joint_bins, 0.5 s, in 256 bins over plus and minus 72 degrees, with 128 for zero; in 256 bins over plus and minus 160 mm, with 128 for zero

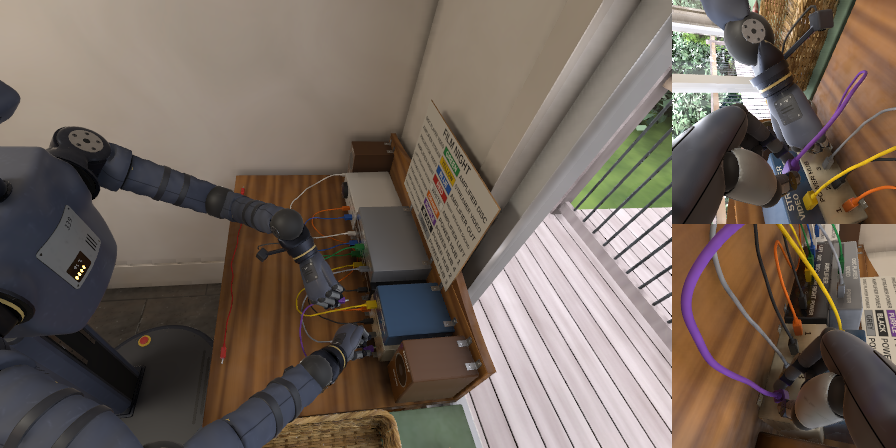R joints 82 32 -115 72 95 -2 -57, 713 -129 38, 69 -5 -72, 14 99 7, 0, tips 3 36 124, 16 53 125, 7 45 62, -10 43 56, -22 42 51. L joints 52 9 -45 87 45 -65 -54, 640 -51 163, 64 -1 -76, 1 100 0, 2, tips 15 -35 124, 17 -57 126, 7 -45 62, -10 -43 56, -22 -42 50. Torso joints 680. Base. Camera 531 -439 870, 14 66 -74, 99 -12 9

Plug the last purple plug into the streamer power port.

130 127 125 128 128 129 130 0 129 128 128 128 129 128 128 128 128 128 128 128 128 128 128 128 128 128 128 128 128 128 0 128 128 128 128 128 128 128 128 128 128 128 128 128 128 128 127 128 128 128
